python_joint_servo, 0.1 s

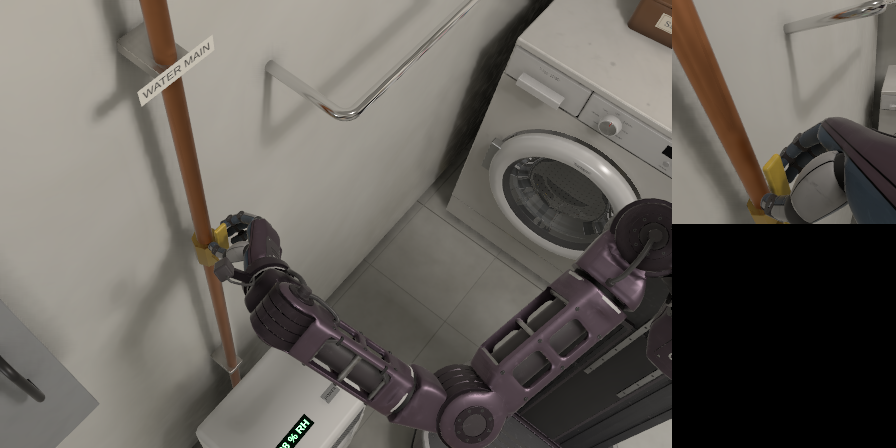R joints 62 5 59 86 -96 -70 107, 373 -609 1182, 19 -77 -60, -97 -24 0, 21, tips 13 23 104, 18 58 105, 3 55 105, -10 51 102, -23 53 92. Torso joints 797. Camera 648 -252 2030, -41 -26 -87, -63 77 7
arm.servo_j([1.076, 0.095, 1.037, 1.498, -1.677, -1.222, 1.874])
arm.gripper.move(0.021)
arm.move_thumb(0.013, 0.023, 0.104)
arm.move_index(0.018, 0.058, 0.105)
arm.move_middle(0.003, 0.055, 0.105)
arm.move_ring(-0.010, 0.051, 0.102)
arm.move_little(-0.023, 0.053, 0.092)
torso.move(0.797)

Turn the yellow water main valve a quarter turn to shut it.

arm.servo_j([1.076, 0.093, 1.036, 1.502, -1.676, -1.222, 1.872])
arm.gripper.move(0.000)
arm.move_thumb(0.019, 0.064, 0.079)
arm.move_index(0.017, 0.034, 0.095)
arm.move_middle(0.003, 0.043, 0.099)
arm.move_ring(-0.010, 0.052, 0.102)
arm.move_little(-0.023, 0.054, 0.092)
